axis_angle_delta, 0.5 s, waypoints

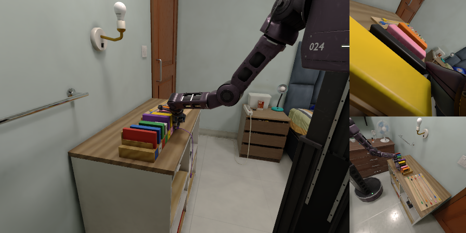R 265 -585 811, 2 -3 -100, -58 -82 1, 10, tips 11 28 104, 20 51 105, 5 52 104, -9 36 47, -18 35 43. Base. Camera 577 296 1214, -30 -89 -34, -95 31 3

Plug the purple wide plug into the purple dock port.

position: -0.2 0.3 0.7; rotation: -0.27 -0.27 0.92 0.7; gripper: 2.4; thumb: 0.0 -1.0 0.0; index: 0.0 0.9 0.0; middle: 0.0 0.9 0.1; ring: 0.0 0.0 0.1; little: 0.1 -0.1 0.1
base: 0.0 0.0 0.0
